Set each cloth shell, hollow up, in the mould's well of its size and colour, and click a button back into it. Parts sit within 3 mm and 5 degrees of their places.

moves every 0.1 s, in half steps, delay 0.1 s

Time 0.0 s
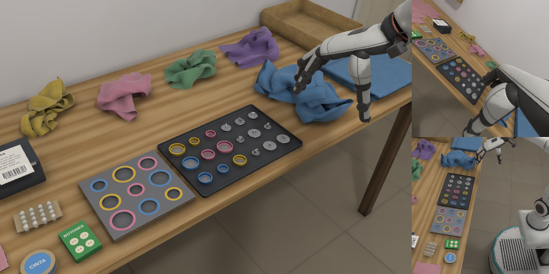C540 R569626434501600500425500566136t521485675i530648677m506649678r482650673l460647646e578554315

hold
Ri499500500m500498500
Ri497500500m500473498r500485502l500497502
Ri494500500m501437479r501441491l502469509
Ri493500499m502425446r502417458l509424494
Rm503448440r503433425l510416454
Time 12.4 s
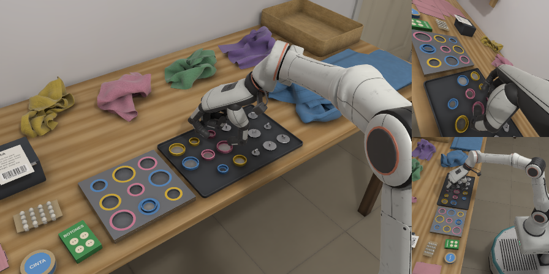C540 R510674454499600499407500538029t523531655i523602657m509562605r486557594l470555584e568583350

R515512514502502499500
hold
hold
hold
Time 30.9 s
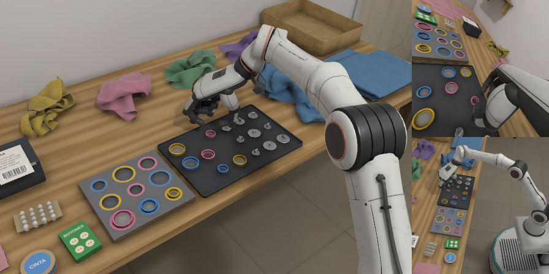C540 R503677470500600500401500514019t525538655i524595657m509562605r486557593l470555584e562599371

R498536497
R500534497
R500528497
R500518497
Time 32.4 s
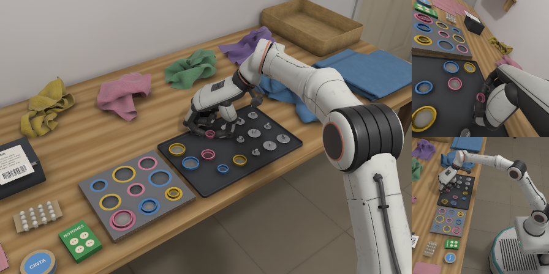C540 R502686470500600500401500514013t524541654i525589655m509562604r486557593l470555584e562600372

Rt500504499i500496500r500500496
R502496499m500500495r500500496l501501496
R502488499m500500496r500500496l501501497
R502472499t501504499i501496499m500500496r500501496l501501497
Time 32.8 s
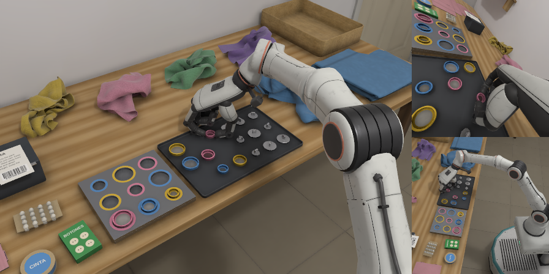C540 R502685470500600500401500514011t524542654i525588656m509562597r486557587l470557579e562600372

R500452497500502500500t500503500i500497499m500500496r500501496l500501497
R491446484t500502500i500498499m500501496r499501497
R472450464500504500500m500500499r499501499
R452462443500504500500m500500502r499501501l500500501
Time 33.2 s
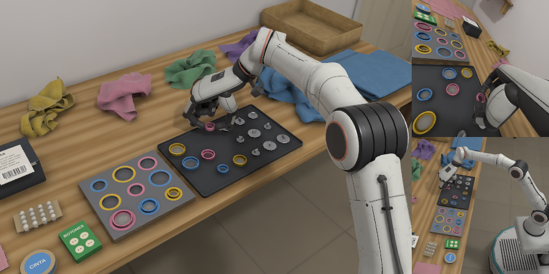C540 R500675466499600500401499516012t524542655i525589656m509563593r486558584l470558576e562596367

R442476429499504498500l500499502
R437488419500504500500
R436494418500504500500t501504499i501497499l501500500
R435494419500504500500m500500499r500501499l501501499
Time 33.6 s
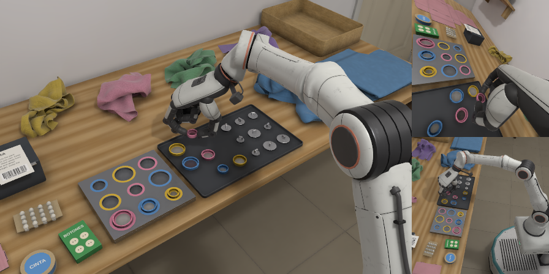C540 R486672450500600500402500520012t524542655i525589656m509563595r485559585l469557577e559587355

R436496421500504500500i501496499m500500497r500501497l501501498
R435498419500504500500t500504498m500501496r500501497l500501497
R436500421500504500500i500495498m500501496r500501497l500501497
R436500421t500505499r500501497
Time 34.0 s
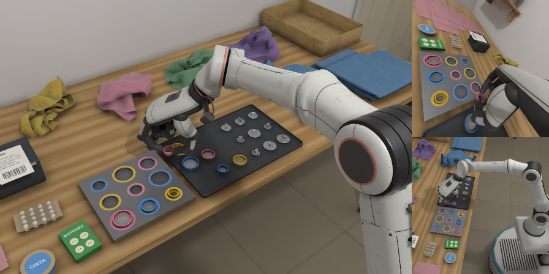C540 R472672433501600500403501523012t525543654i525588657m509564591r486560582l469559574e557582344

R436502421498504501500
R443506427
R455510441501504502500
R469512460501504502500
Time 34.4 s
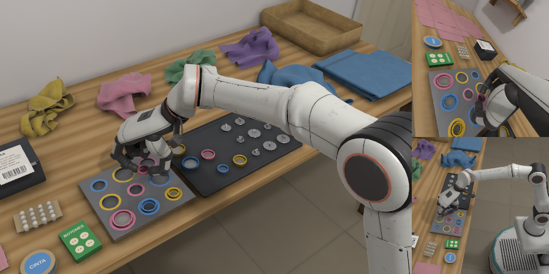C540 R460674418501600500403501526011t524543655i525588657m509564590r486561580l469559573e556580337

R481510474
R491508487t501504498m500500499l500500499
Rt500502499i500497499m500500501r500500501l501500501
Rm500499503r500499503l501499503
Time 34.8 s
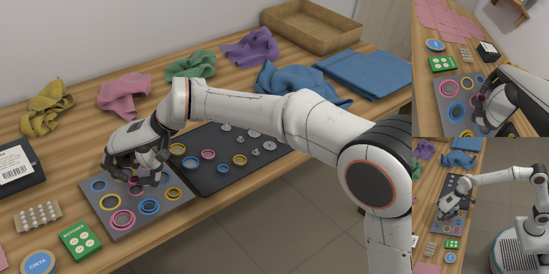C540 R457676414500600500404500526012t525543655i525588657m509564590r486560580l469559573e555580336

Rm500499505r500499504
Rm500499504r500499503l501499503
hold
hold
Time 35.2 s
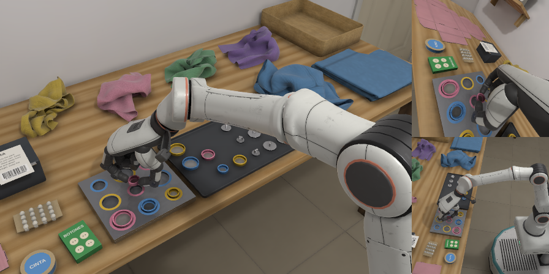C540 R457675414500600500404500526011t524542655i525588657m509562595r486559585l469558577e555580336

R504498499
Rm500500501r500500501l501499501
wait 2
R502508499
R502518499
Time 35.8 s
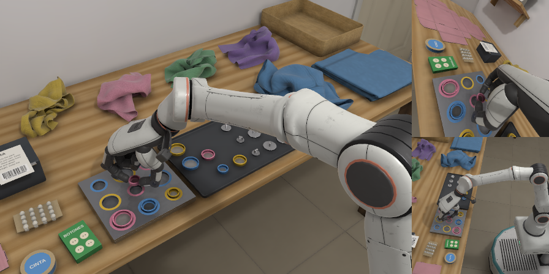C540 R457676414500600500404500526011t524542655i525588657m509562596r486559586l470557578e555580336

R502522499
R502518499
R502514499
R502510499
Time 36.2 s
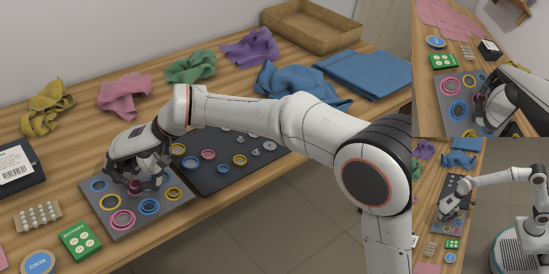C540 R457680414500600500404500526011t524542655i525588657m509562596r486559586l470557578e554581337

hold
hold
hold
Rt500501500i500499500
R502500499t500499500i500499500
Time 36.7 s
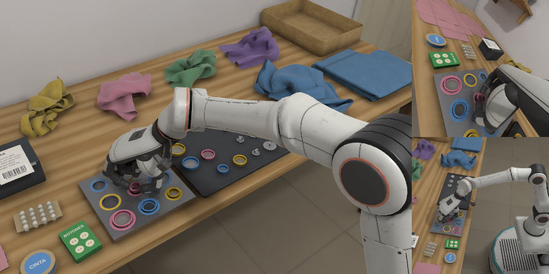C540 R457681414500600500404500526011t524542655i525588657m509562596r486559586l470557578e554581337

R503498500i500501500
R503496500t500499500i500502500
R502486499t500498500i500503500
R503476500t500497500i500503500
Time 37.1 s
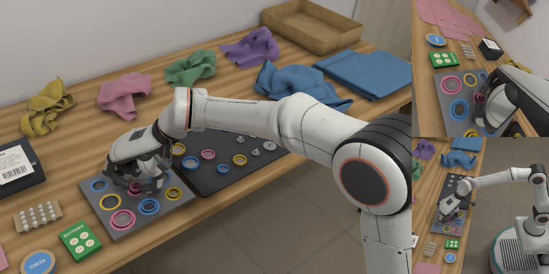C540 R457681414500600500404500526014t524541655i525590657m509562596r486559586l470557578e554580337

R512464503500498500500t500497500i499504500m500500502r500499502l500500501
R529460509500496500500t500499500m500500505r500500503l500499502
R553464519500492500500m500500507r500500503l501498504
R576478527500490500500m500500506r500500503
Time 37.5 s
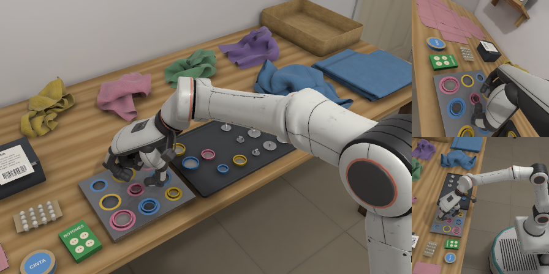C540 R461674416500600501403500524019t524538655i524594657m509562600r486559588l470556579e558579335

R593488534498488501500r499500503l500500503
R603492537497488500500m500500502r499500503l500500502
R604496539499490498500l500500502
R604500539499490498500r500499502
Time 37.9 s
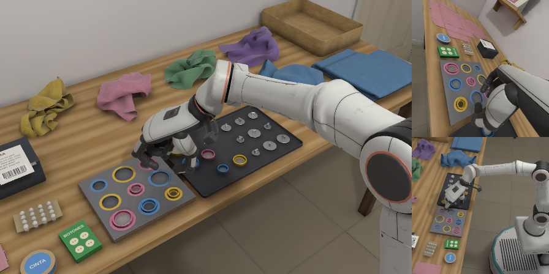C540 R481671424499600500401499516019t524538655i524595657m509562605r485558592l470555583e564578336

R604504539499488498500
R600508537499488498500
R584512531499490498500
R565518522499490498500
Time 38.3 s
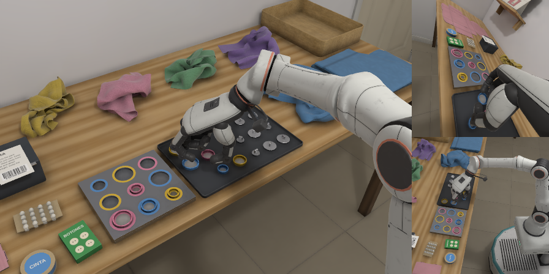C540 R503673432499600500400499508019t524538655i524595657m509562605r486558593l469555584e568579341

R542518514500490497500
R523516508
R510508503
R503502500499500498500
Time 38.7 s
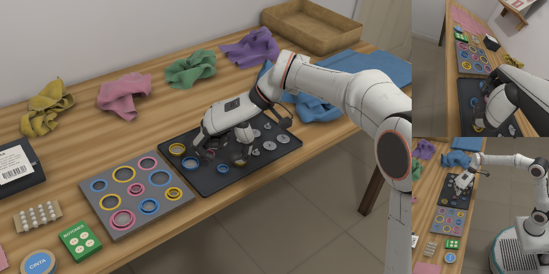C540 R511676435499600500400499502019t524538655i524595657m509562605r486558593l469555584e569580344

hold
hold
hold
R500512497
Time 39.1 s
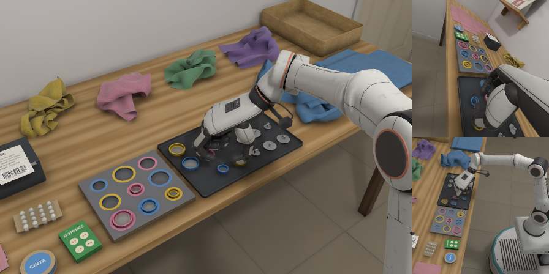C540 R511676435500600500400500502019t524538655i524595657m509562605r486558593l469555584e569580344

R500526497
R500536497
R502534499
R502528499
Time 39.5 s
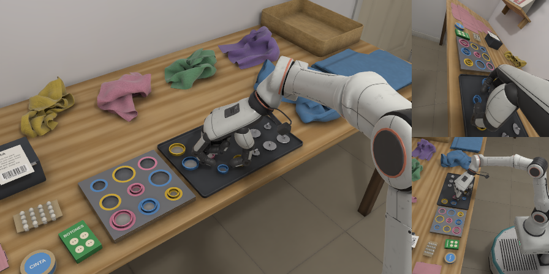C540 R511682435500600499400500502019t524538655i524595657m509562605r486558593l469555584e568581346

R502516499
R500508497
hold
Ri500501500
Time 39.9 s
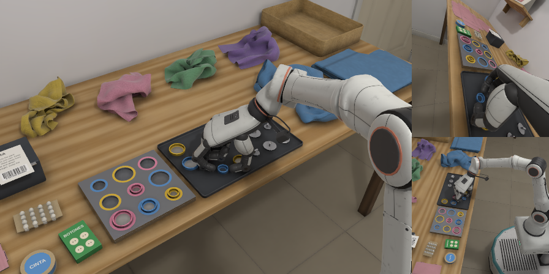C540 R511685435499600500400499502018t524538655i524595656m509562605r486558593l469555584e568582347

hold
Rt500503500i500498501
Rt500505500i500496501
hold
Ri500495500
Rt500502500i500496500
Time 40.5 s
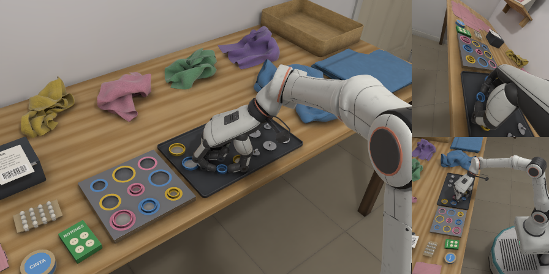C540 R511685435499600500400499502012t524542655i525590656m509562605r486558593l469555584e568582347

Rt500497500i500500501
Rt500500499i500499499m500500498r500500499l501501499
Rt500502499i500497499m500499495r500500496l501501496
R502500499
R502492499t501504499i501496499m500500495r500500496l501501496
R502480499m500500495r500501496l501501496
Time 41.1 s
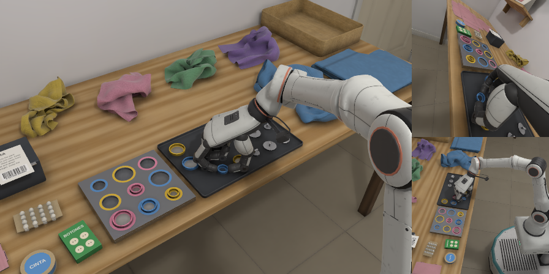C540 R511685435500600500400500502011t524543654i525589656m509561599r486558589l470556580e568582347

R500460497m500500496r500501496
R495446496500498500500t500504499i500496499m500500496r500501496l500501497
R466446490m500500496r500501496l500501497
R432458484500498500500m500500496r500501496l500501497
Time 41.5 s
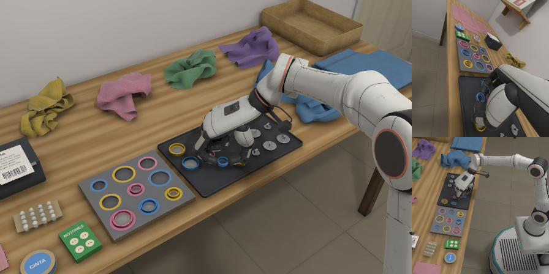C540 R508676434499600500400499502011t524543654i525588656m509561593r486559584l470558575e568580344

R408474477m500501497r500501496l500501497
R398486474500498500500
R391492475500496500500m500502498r499502498l500501499
R391496475
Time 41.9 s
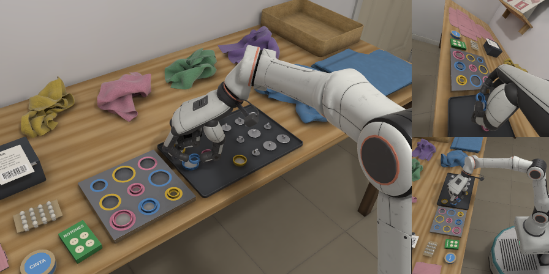C540 R486672429501600500400501500011t524543654i525588656m509563590r486560580l469559572e562581344

R391498475
R391498475501498502500
R394500475
R393502474501498504500
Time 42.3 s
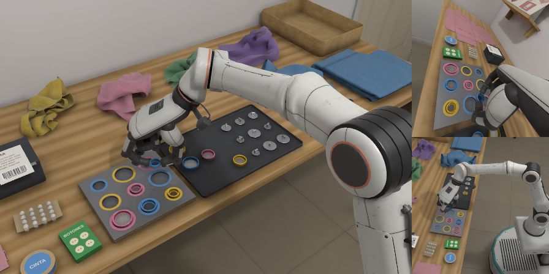C540 R462672424502600500400502498012t524543654i525588656m509564589r485561580l469559572e552585347

R394502475501498504500
R397504476
R412510480501498502500
R432512484
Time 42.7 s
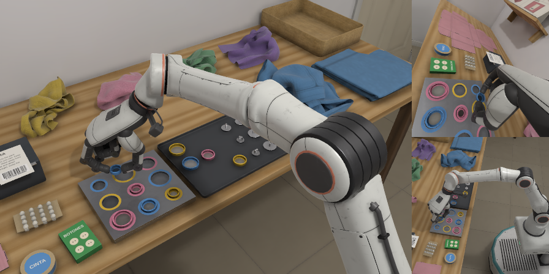C540 R441673419502600499400502496012t524543654i525588656m509564589r485561580l469559572e542591350

R456512490501498504500
R477510495
R492506499
hold
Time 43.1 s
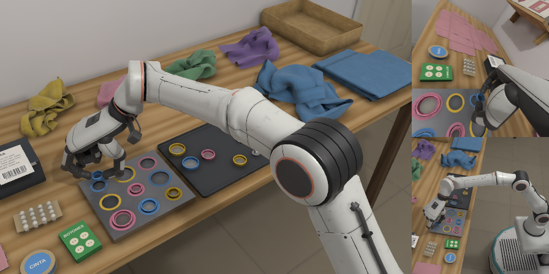C540 R434675417500600500400500495012t524543654i525588656m509564589r485561580l469559572e538593351

hold
R503500500
hold
hold
